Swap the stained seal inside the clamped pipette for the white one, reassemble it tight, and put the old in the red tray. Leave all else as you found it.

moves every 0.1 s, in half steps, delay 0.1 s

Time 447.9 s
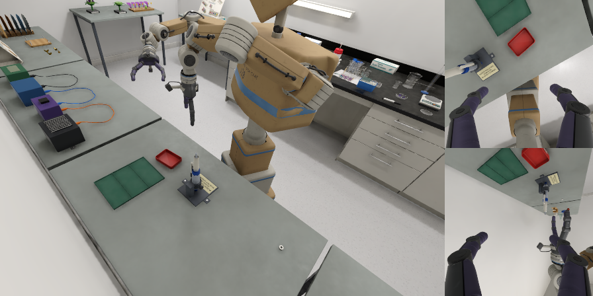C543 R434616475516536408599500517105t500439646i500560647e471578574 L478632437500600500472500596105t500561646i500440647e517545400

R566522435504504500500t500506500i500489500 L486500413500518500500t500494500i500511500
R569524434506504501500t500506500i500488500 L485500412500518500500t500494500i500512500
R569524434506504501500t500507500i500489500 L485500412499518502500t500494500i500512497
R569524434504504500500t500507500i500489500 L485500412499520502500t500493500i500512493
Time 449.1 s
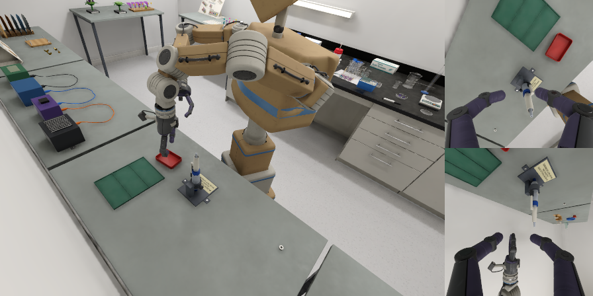C543 R473633435508546411600500509041t500468646i500526647e463589552 L467634384500600501511499599042t500531632i500472631e522546378

R567524433506504501500t500509497i500484495e491520413 L488500426499518502500t500506505i500501500
R564524435504504500500t500504500i500499500e495516414 L492500442499514502500t500503499i500499500
R557524438503504502500t500509498i500487496e502520418 L496498460497508501500t500501497
R547522449t500500501i500507502 L499498478498504499500t500496495
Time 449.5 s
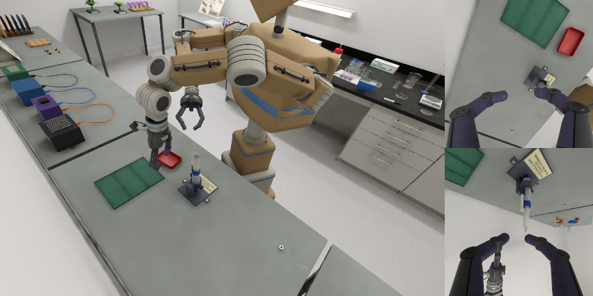C543 R485638421505549413600500506026t500476645i500519645e462593535 L465634371500600500521500598041t500532632i500474630e521549377

R535518456502502501500 L501498491
R521518461i500508502 L503498499t500498499
R516518461 L503498502499500502500
R512520460 L503498502
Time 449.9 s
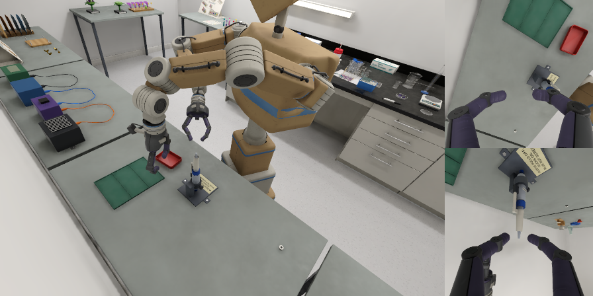C543 R490643412504550413600500505031t500476646i500524646e464597524 L464634369500600500522500598039t500529630i500473630e521549377

R506520462
R504518465
R505514473
R503508483
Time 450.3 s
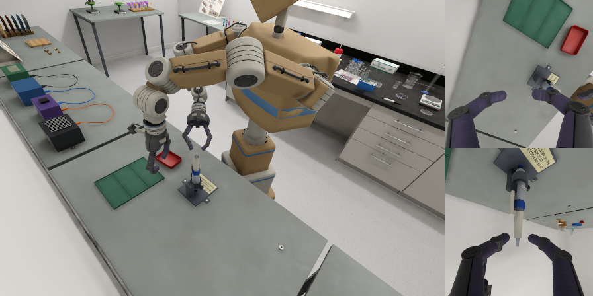C543 R491647405504550413600500505032t500476646i500524646e467600517 L464634369500600500522500598039t500529630i500473630e521549377

hold
hold
hold
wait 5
R500498504 L507496504
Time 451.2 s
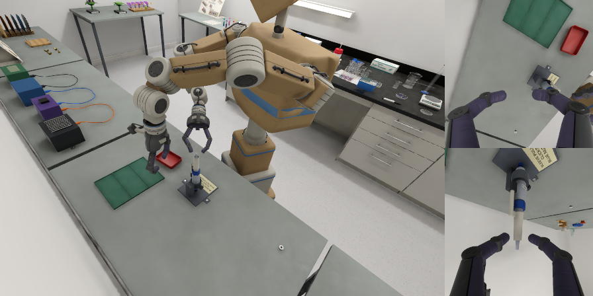C543 R491648404504550413600500505032t500476646i500524646e467601516 L464634369500600500522500598039t500529630i500473630e521549377

L506494506
hold
hold
hold
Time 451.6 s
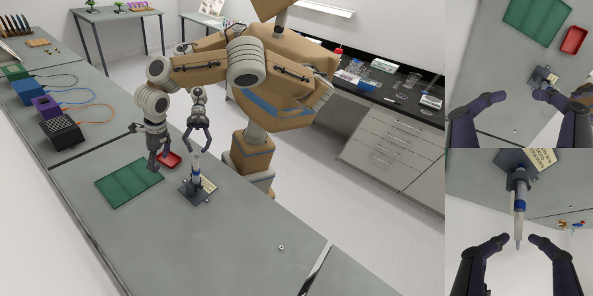C543 R491648404504550413600500505032t500476646i500524646e467601517 L464634370500600500522500598039t500529630i500473630e521549377

R501502494
R502506485
R504510477
R504512474
R505512473e512500468
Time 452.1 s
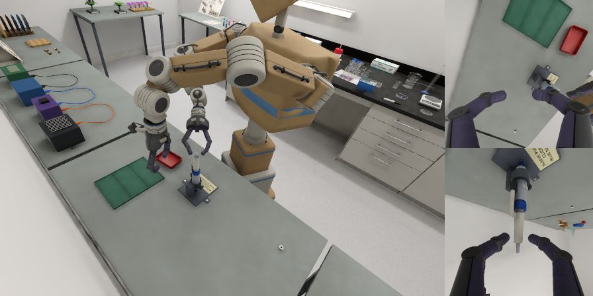C543 R491650400504550413600500505032t500476646i500524646e469602513 L464634370500600500522500598039t500529630i500473630e521549377

R503512472e512500468
R503510476e514506473
R504508481t500504500i500495500
R502504489
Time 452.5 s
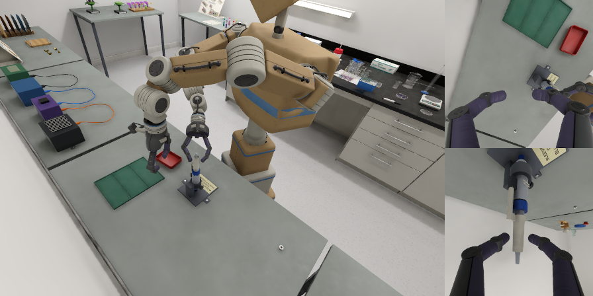C543 R491653395504550413600500505032t500476646i500524646e472603507 L464634370500600500522500598039t500529630i500473630e521548377

R501502498t500504500
Rt500504500i500495500
Rt500504500i500495500
Rt500504500i500495500
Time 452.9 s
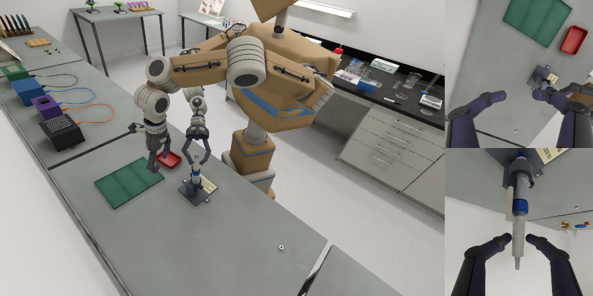C543 R491653393504550413600500505021t500481646i500518647e472603507 L464634370500600500522500598039t500529630i500473630e521549377

Rt500499500i500495500
Rt500506498i500491497
Rt500521490i500470484
Rt500534481i500456468
Rt500536476i500452461
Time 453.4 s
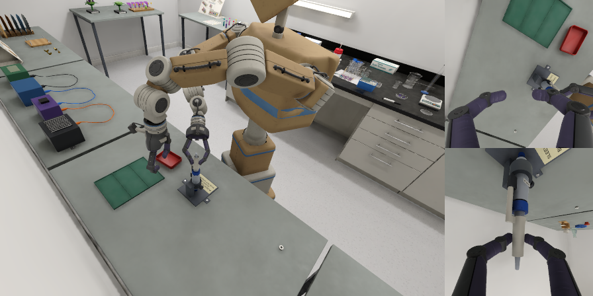C543 R491653393504550413600500505013t500484645i500514646e472603507 L464634370500600500522500598039t500529630i500473630e521549377

Rt500536477
Ri500453462
Rt500526485i500462475
R502496508t500509496i500485494
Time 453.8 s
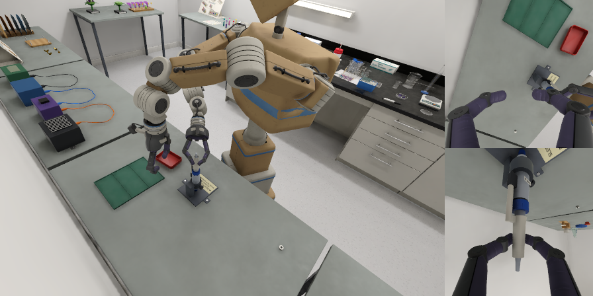C543 R491653392504549413600500505010t500486644i500512645e472603506 L464634369500600500522500598039t500529630i500473630e521548377

R502496504t500499500i500501500
Rt500497500i500503500
R502496501t500496500i500505500
Rt500492500i500509500
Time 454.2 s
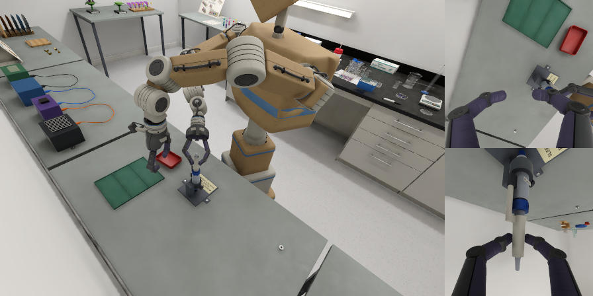C543 R491653393504550413600500505017t500482645i500516646e473603506 L464634370500600500522500598039t500529630i500473630e521548377

Rt500490501i500510501
R501496503t500495501i500507501
hold
hold
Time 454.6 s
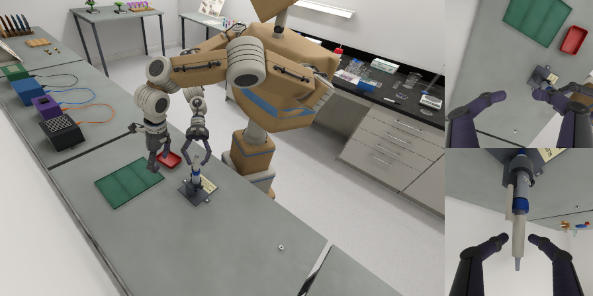C543 R491653392504550413600500505033t500475646i500524647e473603506 L464634370500600500522500598039t500529630i500473630e521549377

hold
R502496508
R502496513t500504500i500495500
R502498513
Ri500495500
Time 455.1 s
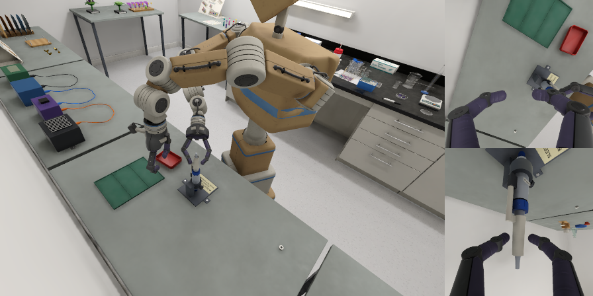C543 R491653394504550413600500505027t500478646i500522647e472603507 L464634370500600500522500598039t500529630i500473630e521549377

Rt500504501i500495500
Rt500504501i500495500
R501498503t500504500i500495500
Rt500506500i500495500
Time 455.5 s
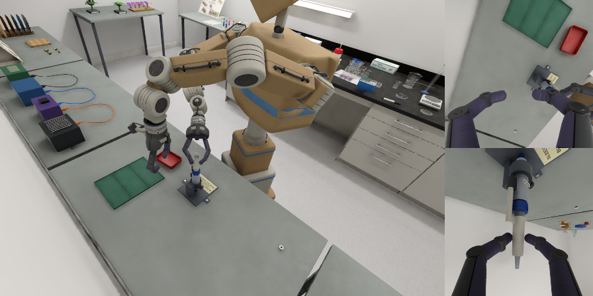C543 R491653394504550413600500505018t500482646i500516647e472603507 L464634370500600500522500598039t500529630i500473630e521549377

Rt500502499i500499499
Rt500516494i500478490
Rt500529484i500460474
Rt500537475i500450460
Ri500451461
Rt500536476
Rt500535477
R504488505
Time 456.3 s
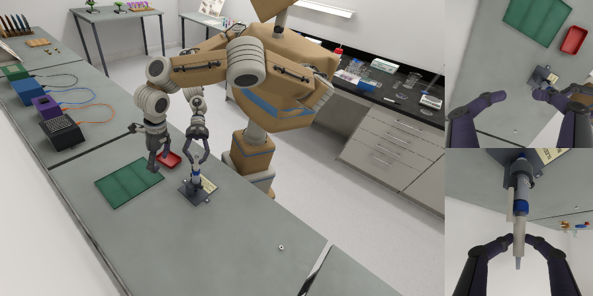C543 R491653394504550413600500505013t500485645i500515646e472603507 L464634370500600500522500598039t500529630i500473630e521548377

R504480505
R503474502500500500500
R502468504
R503482506
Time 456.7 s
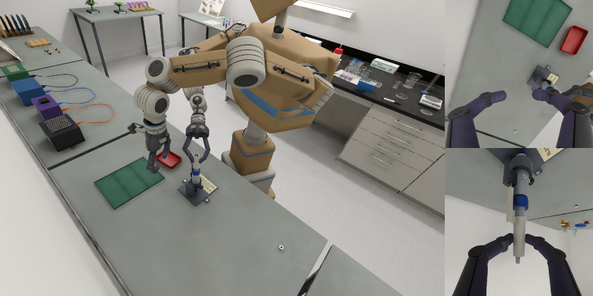C543 R491650394504550414600500505012t500486645i500515646e471601507 L465634370500600500522500598039t500529630i500473630e521548377

R501490503
hold
hold
R502486501
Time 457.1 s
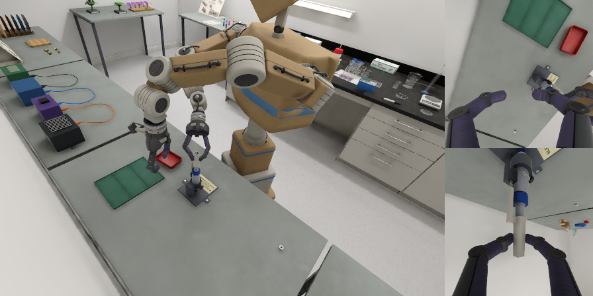C543 R491649394504550413600500505012t500486645i500515646e471601507 L464634370500600500522500598039t500529630i500473630e521549377

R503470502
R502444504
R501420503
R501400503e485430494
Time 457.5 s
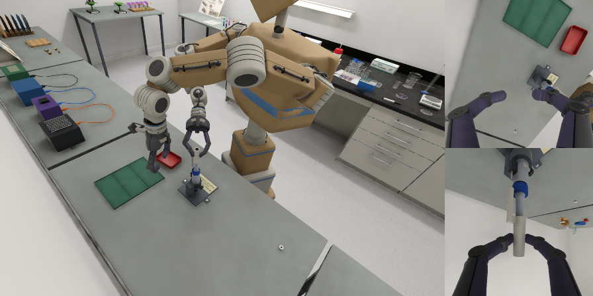C543 R491639394504550413600500505012t500486645i500515646e469595507 L464634370500600500522500598039t500529630i500473630e521549377

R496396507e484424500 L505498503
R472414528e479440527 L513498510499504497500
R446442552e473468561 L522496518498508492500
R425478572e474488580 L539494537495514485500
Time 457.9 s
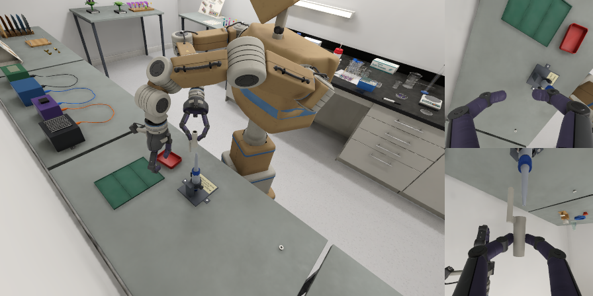C543 R486622399504550413600500505012t500486645i500515646e465583513 L466634371502600499524500597039t500529630i500473630e521548378

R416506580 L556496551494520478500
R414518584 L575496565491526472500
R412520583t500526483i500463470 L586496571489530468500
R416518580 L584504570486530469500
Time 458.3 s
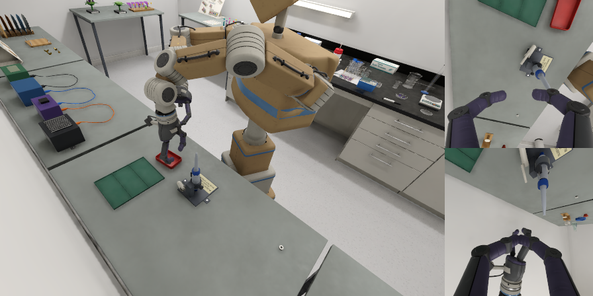C543 R468625415504550413600500505000t500494641i500504641e461585531 L480633382519598492541500591039t500529630i500473630e521543385

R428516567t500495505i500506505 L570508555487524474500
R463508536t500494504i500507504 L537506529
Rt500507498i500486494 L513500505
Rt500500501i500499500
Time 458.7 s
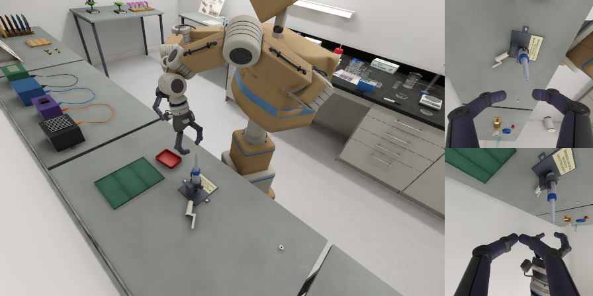C543 R458627424504550413600500505000t500492644i500506644e461586540 L488634390528594483550500587039t500529630i500473630e520542392

Rt500511495i500484492
Rt500497502i500505503
hold
R500498504t500488502i500514503 L505496503500502500500
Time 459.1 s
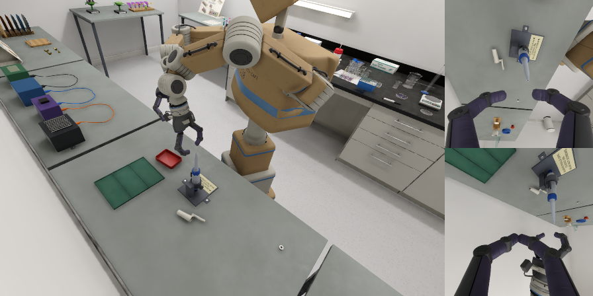C543 R458627424504550413600500505000t500491646i500507646e461586540 L488634389528595484550500587039t500529630i500473630e520542392

R492500509t500478500i500523501 L514494508498508496500
R479504520t500480500i500521500 L520500514496512495500
R461508539 L520528517496512495500
R445510554 L518556513498510496500
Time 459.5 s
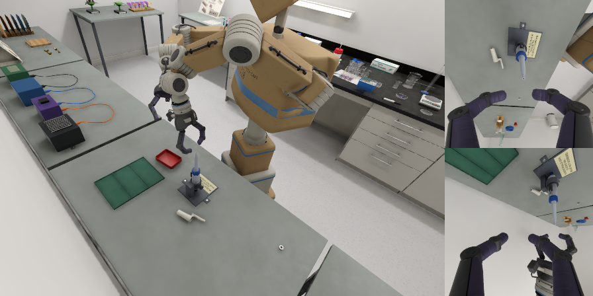C543 R454629428504550413600500505042t500470646i500528647e461586544 L491636392530593480556500583039t500529630i500473630e519542394

R443512553 L510574506499506497500
R450510545 L506578501
R464508534 L503576499500500500500
R477502524 L503568499e479562497
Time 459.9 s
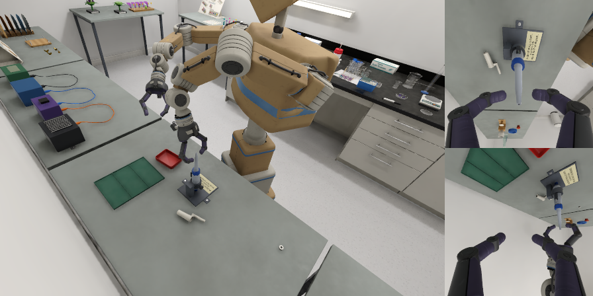C543 R443631438504550413600500505046t500468646i500531646e462587550 L492652392531593478558500582039t500529630i500473630e515553394

R491500511 L504552500e484552495
L505532499e490536497
L504514498
R503496499 L503504499
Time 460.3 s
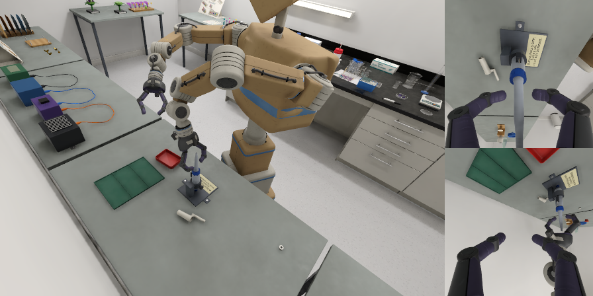C543 R441632439504550413600500505046t500468646i500531646e463587551 L492660393531593478558500582039t500529630i500473630e513560393

hold
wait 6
R506498497 L505498496
L506498494
R505496496
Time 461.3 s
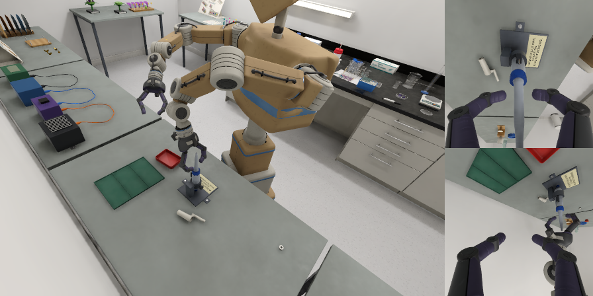C543 R441632439504550413600500505046t500468646i500531646e462587551 L492660392531593478558500582039t500529630i500473630e513560392

R504496498 L504498498
hold
hold
L503508499
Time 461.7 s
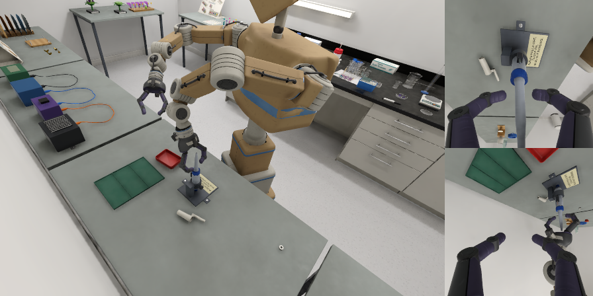C543 R441632439504550413600500505046t500468646i500531646e462587550 L492661392531593478558500582039t500529630i500473630e513560392

L504518500
L504530500
L504534500
L503532499
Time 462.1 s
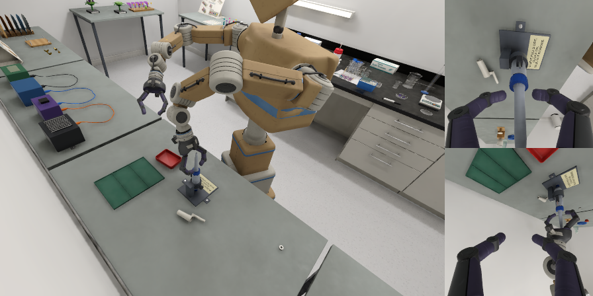C543 R441632439504550413600500505046t500468646i500531646e462587550 L492666392531593478558500582039t500529630i500473630e512564393

L503522499t500494500i500506500
L503512499t500488500i500512500
L504504500
Lt500500499i500502499
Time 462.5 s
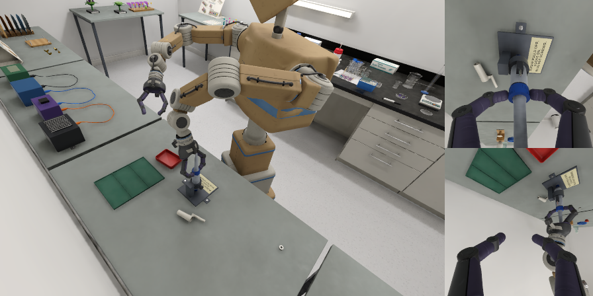C543 R441632439504550413600500505046t500468646i500531646e462587550 L492670392531593478558500582027t500522631i500478631e511567393

Lt500493495i500515491
L504500498t500485489i500527480
Lt500480487i500531476
Lt500481488i500530478
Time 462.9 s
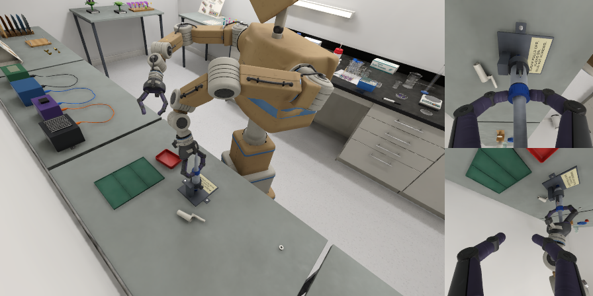C543 R441632439504550413600500505046t500468646i500531646e462587550 L492670392531593478558500582026t500521629i500479629e511567393

Lt500478487i500533477
hold
L503498499500490500500
L504498498500476500500
L504498498500454500500
L504498498500432500500
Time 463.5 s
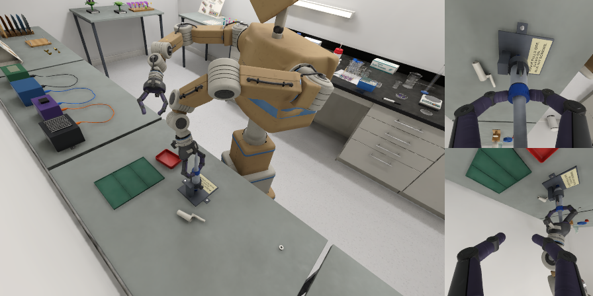C543 R441632439504550413600500505046t500468646i500531646e462587550 L492670392533593482549500587025t500521629i500479630e511569391

L504498498500406500500
L504498498499388502500
L504498498500378500500
L504498498500376500500
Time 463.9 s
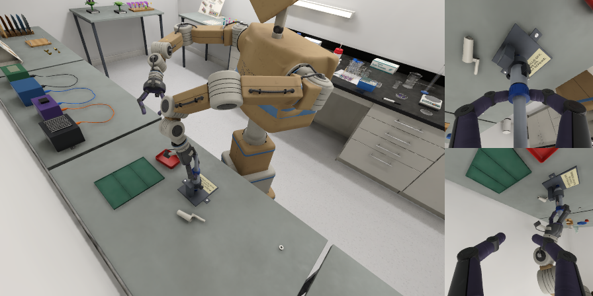C543 R441632439504550413600500505046t500468646i500531646e462587550 L492670393537593507482500598025t500521630i500480630e515574378

L504498498500374500500
L504498498500372500500
L505498496500370500500
L505498496500372500500
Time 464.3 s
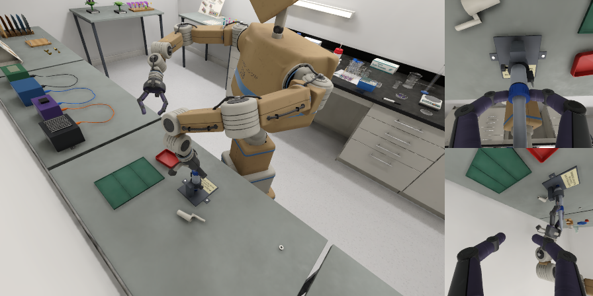C543 R441632439504550413600500505046t500468646i500531646e462587550 L492670394518593533412500548025t500521630i500480630e529581355

L505498496500372500500
L505498496500370500500
L505498496500372500500
L505498496500370500500
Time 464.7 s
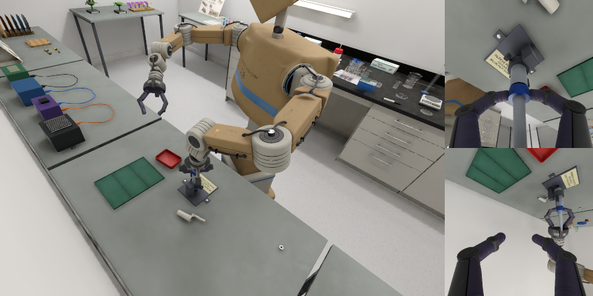C543 R441632439504550413600500505046t500468646i500531646e462587550 L491670394486593534408500462025t500521630i500480630e546589342

L506498497500374500500
L508500495502374501500
L508500495502378501500
L508500498500386500500e422492549
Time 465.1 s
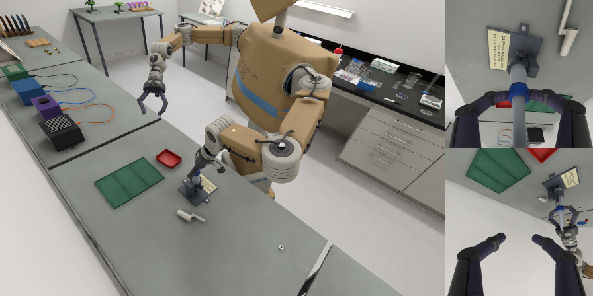C543 R441632439504550413600500505046t500468646i500531646e462587550 L490670393464593511472500404025t500521630i500479630e544593344

L507500500501390498500e399462573
L507500500501392498500e391432594
L507500500498390499500e395420608
L507500500498382499500e408418625
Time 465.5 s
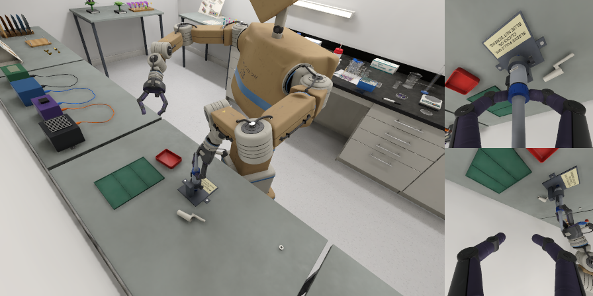C543 R441632439504550413600500505046t500468646i500531646e462586550 L490670392467593484547501412025t500521629i500479630e524581362

Re499502495 L507498500498386499500t500487493i500521489e433428618
L507498500497402501500t500499500i500503500e460454588
L507498500499422502500t500502500i500499500e476474565
L505498499500448500500t500504500i500497500e486488543
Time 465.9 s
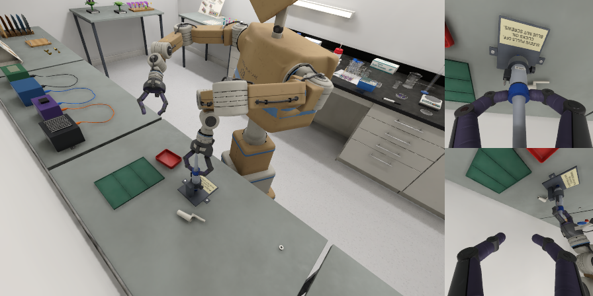C543 R441632439504550413600500505046t500468646i500531646e463586550 L491669392488593465595500467027t500521630i500478631e514570380

Lt500507500i500495500
L504498498500502500500i500495500
L503498499500528500500i500495500
L503498499500554500500t500501500i500498500
